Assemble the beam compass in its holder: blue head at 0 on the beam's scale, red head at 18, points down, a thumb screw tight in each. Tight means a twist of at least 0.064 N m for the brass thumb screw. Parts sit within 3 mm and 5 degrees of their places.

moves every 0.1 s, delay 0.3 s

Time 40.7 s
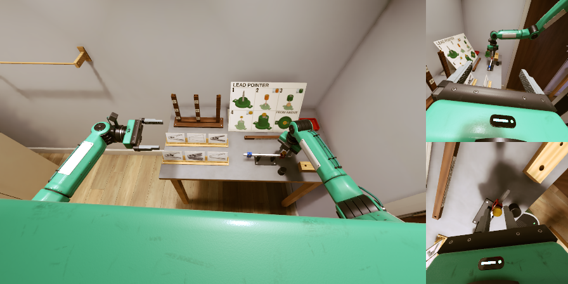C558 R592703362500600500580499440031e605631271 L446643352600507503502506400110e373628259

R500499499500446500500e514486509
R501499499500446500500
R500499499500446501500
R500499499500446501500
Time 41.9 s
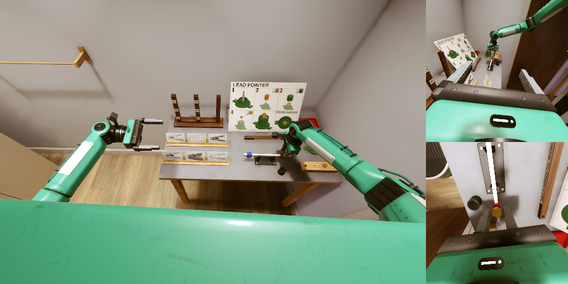C558 R592703362500600500477500597031e619617278 L446643352600507503502506400110e373628259

R500499499500455500500
R500499499500467500500
R500499499500482500500
hold
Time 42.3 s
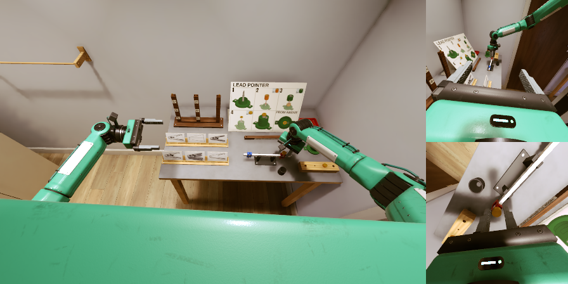C558 R592703362500600500417500555031e621613280 L446643352600507503502506400110e373628259

hold
R500499499501500501469
hold
R500499499500500500500
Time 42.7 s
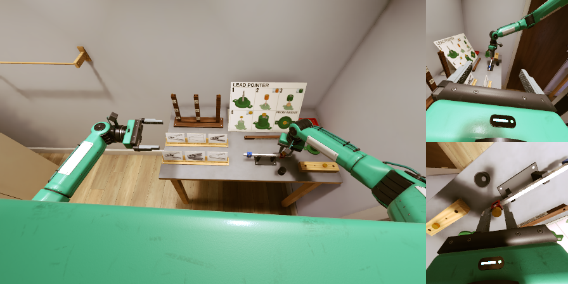C558 R592703362500600500409500541031e621612281 L446643352600507503502506400110e373628259

hold
R500499499500502500500
R500499499500513500500
R500499499500526500500
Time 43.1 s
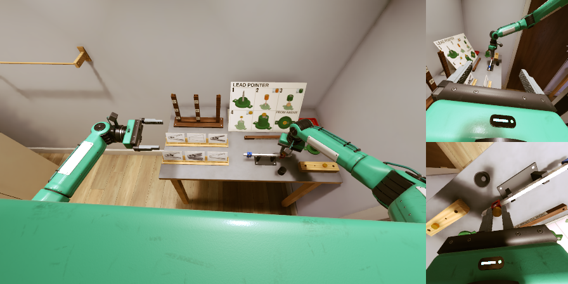C558 R592703362500600500409500541021e621612280 L446643352600507503502506400110e373628259

R500499499500539500500
R500499499500549500500
R500499499500553500500e494507498
R500499499500554499500
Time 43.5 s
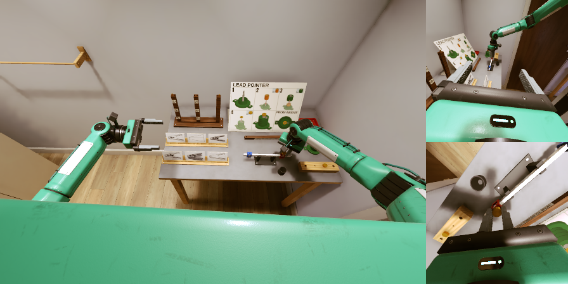C558 R592703362500600500429500570021e621614279 L446643352600507503502506400110e373628259

R500499499500555499500
R500499499500555500500
R500499499500554500500
R500500499500554500500
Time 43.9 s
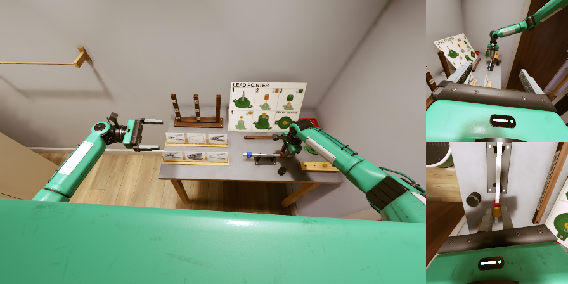C558 R592703362500600500491500600021e619617278 L446643352600507503502506400110e373628259

R500499499500554500500
R500499499500554500500
R500499499500555500500
R500500499500555499500
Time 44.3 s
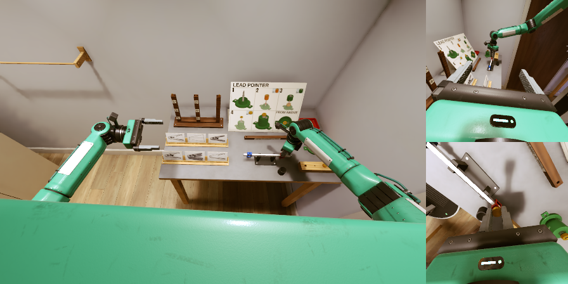C558 R592703362500600500574500567021e615623275 L446643352600507503502506400110e373628259

R500499499500554499500
R500499499500554500500e488510497
R500499499501555500500
R500500499500554500500
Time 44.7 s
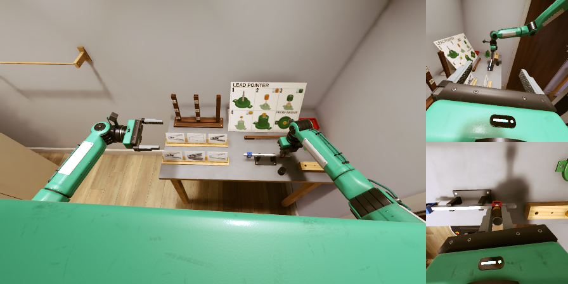C558 R592703362500600499600499492021e609628272 L446643352600507503502506400110e373628259

R499500499500554500500
R500499499500554499500
R500499499500555499500
R500499499500555500500e481509499
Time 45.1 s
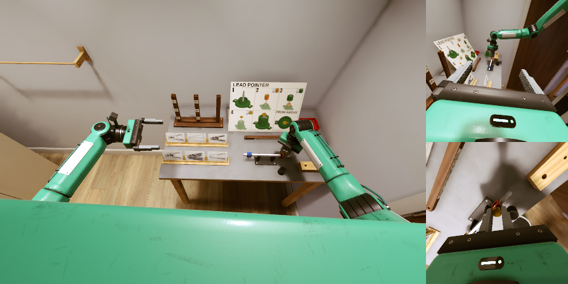C558 R592703362500600499563500422021e603633271 L446643352600507503502506400110e373628259

R500500499501554500500
R500500499501552499500
R500499499500544499500
R500499499500533500500
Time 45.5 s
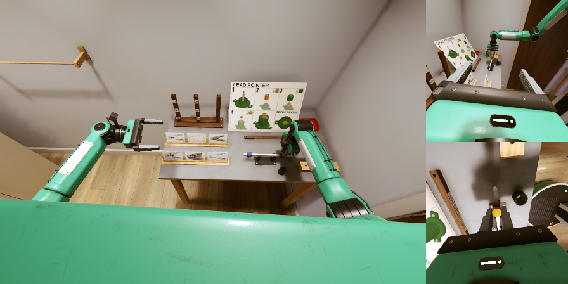C558 R592703362499600500486500401021e595637269 L446643352600507503502506400110e373628259

R500500499500518500500
R500499499500506500500
hold
hold
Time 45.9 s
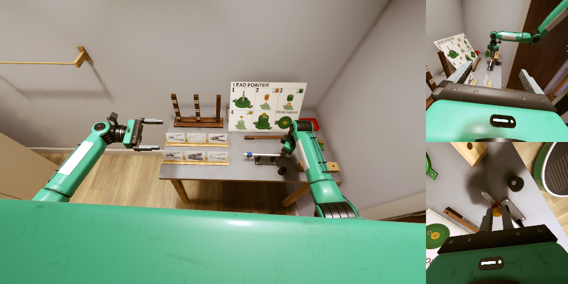C558 R592703362500600500440500420021e588640269 L446643352600507503502506400110e373628259

R500499500500500500510
hold
hold
hold
R501500498501493500500
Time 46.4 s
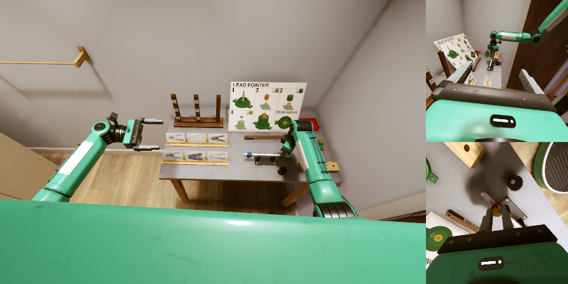C558 R592703362500600499439499420030e588640269 L446643352600507503502506400110e373628259

R501500498500481500500e511496501
R501499499500467500500
R501498500500455501500
R500499499500448501500
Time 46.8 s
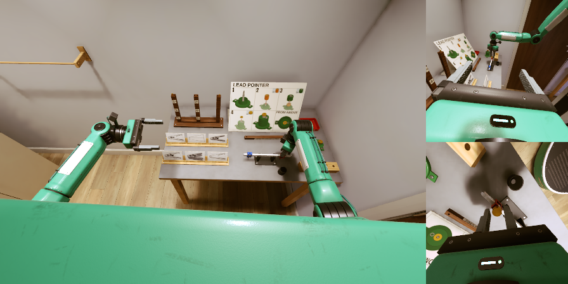C558 R592703362500600500446500416031e590639269 L446643352600507503502506400110e373628259

R501499499500446500500
R500499499500446500500
R500499499500446501500e519486507
R500499499500446501500
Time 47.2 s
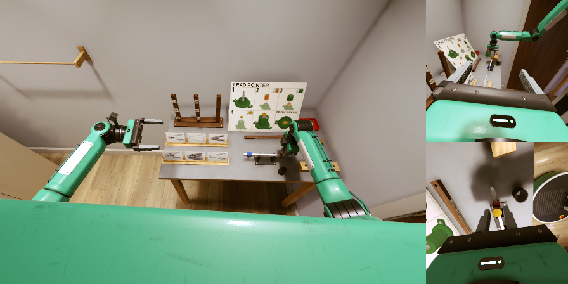C558 R592703362500600500501500400031e596636269 L446643352600507503502506400110e373628259

R501499499500446501500
R500499499500446500500
R501499500500446500500
R500499499500446501500
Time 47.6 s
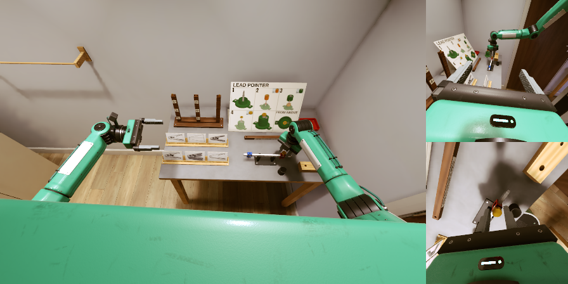C558 R592703362500600500580500440031e606630271 L446643352600507503502506400110e373628259

R500499499500446501500
R500498499500445500500
R501499499500445500500
R500499499500446500500
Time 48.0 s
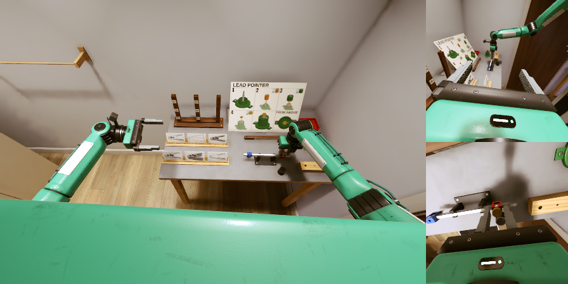C558 R592703362500600500599500517031e612626273 L446643352600507503502506400110e373628259

R500499499500446500500
R500498500500446500500
R501499499500446500500
R501499499500446501500
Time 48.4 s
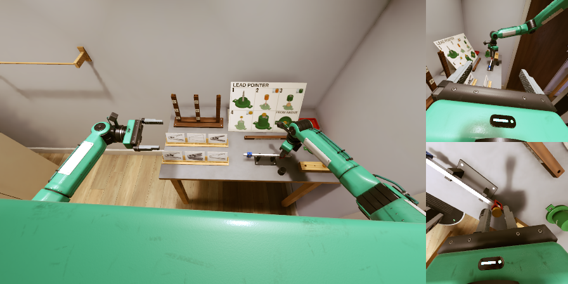C558 R592703362501600500555500583031e616621276 L446643352600507503502506400110e373628259

R500499498500445501500
R500499499500445500500
R500499499500446500500
R500499500500452500500
